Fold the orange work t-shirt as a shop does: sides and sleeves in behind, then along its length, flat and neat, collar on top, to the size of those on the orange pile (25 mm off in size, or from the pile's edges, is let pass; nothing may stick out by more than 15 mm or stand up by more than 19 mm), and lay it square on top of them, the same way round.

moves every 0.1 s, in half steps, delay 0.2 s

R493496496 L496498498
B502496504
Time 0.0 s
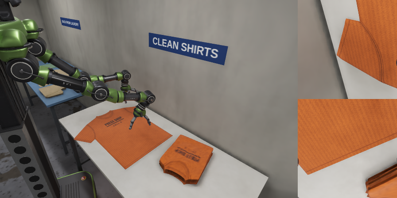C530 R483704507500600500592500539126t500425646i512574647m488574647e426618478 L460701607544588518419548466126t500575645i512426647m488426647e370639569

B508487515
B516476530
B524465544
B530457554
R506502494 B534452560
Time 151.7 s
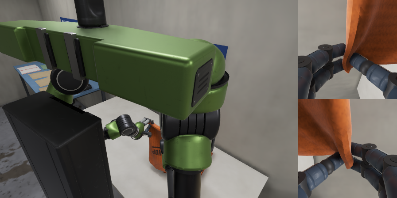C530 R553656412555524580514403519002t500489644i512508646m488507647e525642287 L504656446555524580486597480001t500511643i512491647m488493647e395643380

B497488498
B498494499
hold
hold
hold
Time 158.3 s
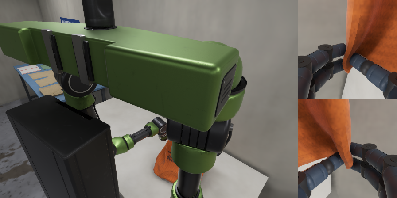C530 R589697448553542574524409534002t500489644i512508646m488507647e531652333 L541698483553542573475591465001t500511644i512491647m488493647e447652395

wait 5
R498498497
hold
hold
hold
hold
L499498498
Re502508503 Le501508502
hold
R499496498e501520502 Le501520502
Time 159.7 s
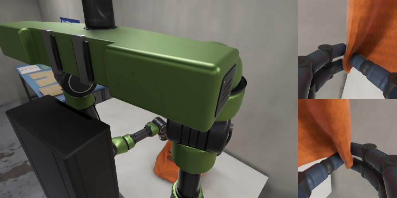C530 R589698448553542574524409534002t500489644i512508646m488507647e531652333 L541698483553542573475591465001t500511644i512491647m488493647e447652395

Re501524502 Le501524502
Re501530502 L499498498e501530502
Re502532503 Le501532502
Re502536503 Le501536502
Re502540503 Le503540501
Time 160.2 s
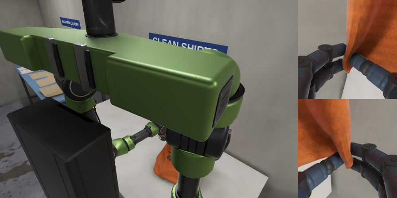C530 R589698448553542574524409534002t500489644i512508646m488507647e531657333 L541698483553543573475591465001t500511644i512491647m488493647e447657395

Re503544505 Le504544502
Re501548506 Le504548502
Re502550508 Le505550504
Re503552510 Le506552506
Re505554511 Le508552505
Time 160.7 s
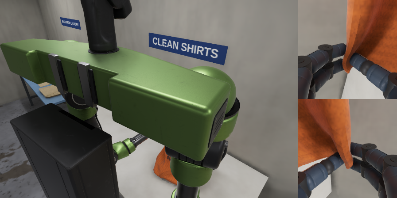C530 R589697448553542574524409534002t500489644i512508646m488507647e532666333 L541698483553543573475590465001t500511644i512491647m488493647e447665395

Re505554511 Le509554506
Re506554513 Le510554508
Re507554515 Le510554508
Re508554516 Le512554509
Re506554517 Le513554511
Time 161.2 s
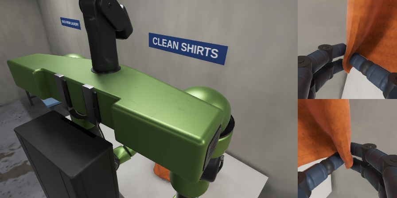C530 R589697448553542574524409534002t500489644i512508646m488507647e532677335 L541698483553543573475590465001t500511644i512491647m488493647e449676396

Re507554519 Le514554512
Re508554521 Le516554511
Re509554523 Le517554513
Re510554524 Le518554515
Re510554524 Le518552515
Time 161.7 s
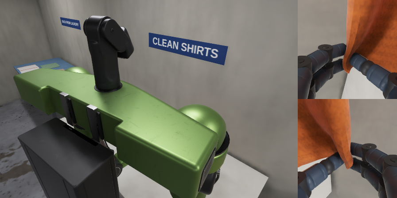C530 R589698448553542574524409535002t500489644i512508646m488507647e533688338 L541698483553543573475590465001t500511644i512491647m488493647e451687398

Re511552526 Le521552515
Re511552526 Le521550515
Re510550529 Le522550517
Re510548529 Le522548517
R499500498e511542526 Le521542515
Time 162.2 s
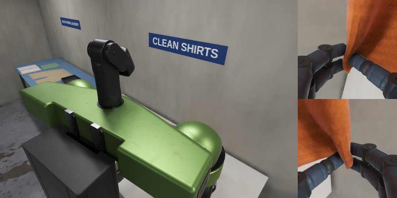C530 R589697448553542574524409534002t500489644i512508646m488507647e535699342 L541698483553542573475591465001t500511644i512491647m488493647e455698401

Re510536524 Le518536515
Re508530521 Le516530511
Re507524519 Le513524511
Re508520516 L499500498e512520509
Le510516508
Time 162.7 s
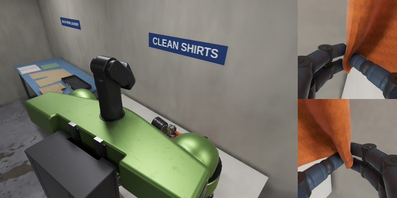C530 R589697448553542574524409534002t500489644i512508646m488507647e537706347 L541698483553542573475591465001t500511644i512491647m488493647e459706404

hold
R499500498
hold
hold
hold
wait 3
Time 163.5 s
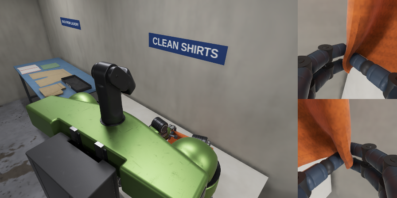C530 R589698448553542574524409534002t500489644i512508646m488507647e537708348 L541698483553542573475591465001t500511644i512491647m488493647e460708405

hold
R500500500 L498500501
R501502502498502501500 L501502502
R505504504 L503504505499500503500
R507508508498500504500 L505508509498500504500
R510512513496500505500 L507512512496500505500
R512516516494500506500 L510516517495500503500
R514520519491500505500 L514520519493500504500
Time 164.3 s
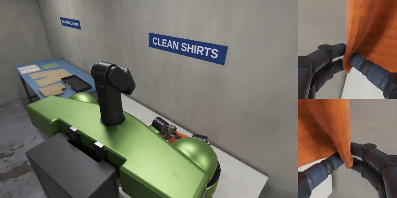C530 R590699450553544573526410536002t500489644i512508646m488507647e538708349 L542699484552544573474590464001t500511644i512491647m488493647e461707406

R516524523491500505500 L515522521491500505500
R516524523492500507500 L516524523492500507500
R516526523492500507500 L516524523492500507500
R516524523491500508500 L515524521492500507500
R518526522490500506500 L515524521490500506500
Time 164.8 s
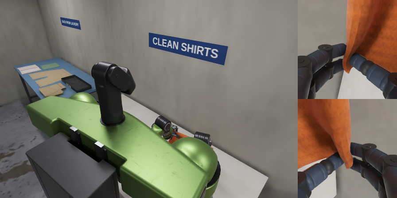C530 R593704454551550570530413540002t500489644i512508646m488507647e541706354 L545704489551550570471587460001t500511644i512491647m488493647e465705410

R518526522490500506500 L515526521490500506500
R515526521490500506500 L516526523490500506500
R515526521491500508500 L513526522491500508500
R515526521491500508500 L513526522491500508500
R515528521489500509500 L513528522489500509500
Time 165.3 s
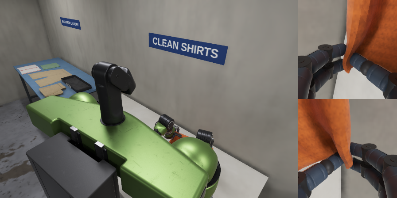C530 R597710459548557566533418546002t500488644i512508646m488507647e544703360 L549710494548557567467582454001t500511644i512491647m488493647e469702414

R515528521488500507500 L515528521488500507500
R514528519488500507500 L515528521488500507500
R514528519489500509500 L514528519488500507500
R514528519489500509500 L514528519489500509500
R515528521487500510500 L514528519487500510500
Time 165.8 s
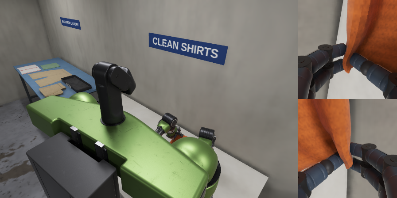C530 R600716463545565562538424553002t500488644i512508646m488507647e548700366 L552716498544564562462576448001t500511644i512491647m488493647e473699419

R515528521487500510500 L515528521487500510500
R515528521487500510500 L513526522485500509500
R514526519486500508500 L512526521485500509500
R513524518486500508500 L511524519486500508500
R509520515486500508500 L511520514489500509500
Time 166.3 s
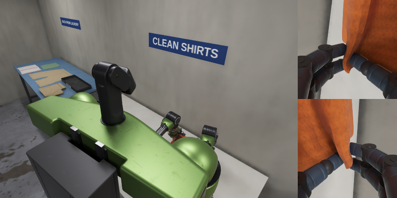C530 R603722468540573555543432559002t500488644i512508646m488506647e552695373 L555722502540573556457568441001t500511644i512491647m488493647e479693426

R507514512491500508500 L509516511491500508500
R504510507492500507500 L507512508
R504508502 L503506505495500503500
hold
R500500500
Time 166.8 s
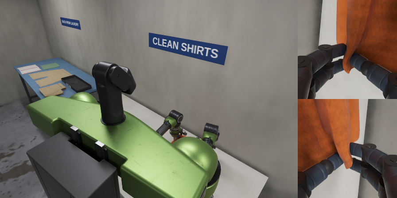C530 R605726470536579550546438564002t500488644i512508646m488506647e555690378 L557726505536578551454562437001t500511644i512491647m488493647e483689430

hold
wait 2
R501500502498500501500 L501502502498502501500
R503504505497500502500 L503504505
R509510511495500503500 L509510511495500503500
R512516516491500505500 L512514516491500505500
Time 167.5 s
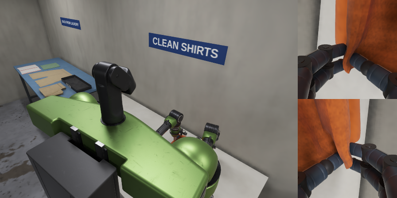C530 R605726471536579550547439564002t500488644i512508646m488506647e555689379 L557727505536579550454561436001t500511644i512491647m488493647e483688431

R515516521491500505500 L515518521491500508500
R516516523490500506500 L516516523491500508500
R517514525492500507500 L516514526492500507500
R519512524492500507500 L516512526491500505500
R520510525492500507500 L516510526491500505500
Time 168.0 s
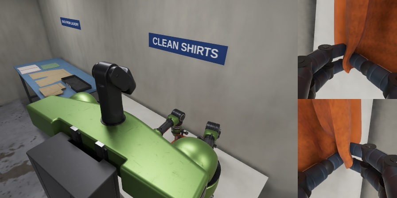C530 R608730475533583545549444567002t500488644i512508646m488506647e559682385 L560730509532583546451556433001t500511644i512491647m488493647e489680436

R519508524493500504500 L517508525493500504500
R514506519495500503500 L514506519495500503500
R510504513497500502500 L508504514497500502500
R505502509 L504502507
hold
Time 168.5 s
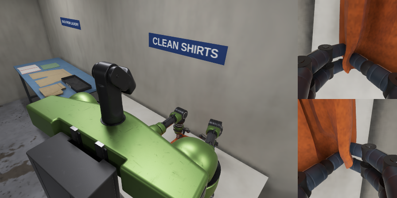C530 R612732479529586541551450570002t500488644i512508646m488506647e564672393 L563732514530586541449551430001t500511644i512491647m488493647e494669443

hold
hold
R499500498
hold
hold
hold
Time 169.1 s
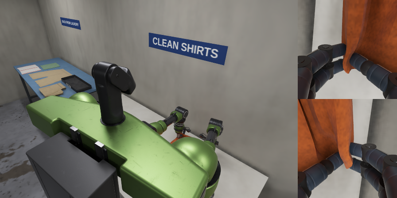C530 R612732480529587540551450570002t500488644i512508646m488506647e564670394 L564732515529587541449550430001t500511643i512491647m488493647e495667444

hold
Rt500521489i500484492m500481490 L499500498t500480490i500518491m500518491
Rt500506496i500498497m500497496 Lt500494496i500503496m500503496
Rt500489501i500514500m500515499 Lt500512501i500487499m500485499
Rt500483502i500519501m500521500 Lt500518502i500481500m500480500
R499500498t500480503i500519501m500522501 Lt500521503i500481501m500479500
Rt500483502i500512500m500512500 Lt500518503i500489501m500488501
Rt500484502i500504500m500504500 L495502496t500516502i500496500m500496500
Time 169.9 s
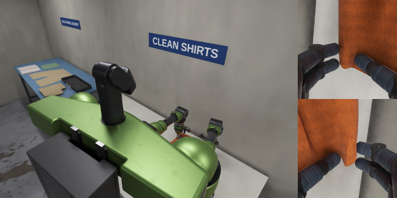C530 R613732481529587541551450570028t500479644i512525647m488524647e565670394 L564732515529586541449550430028t500521644i512475646m488475646e495667444

Rt500485502 Lt500515502
Rt500485502i500499500 Lt500515502i500501500m500501500
R496504498t500485502i500499500 L497504495t500515502
L497504495
R498502497t500485502 L498502497t500515502
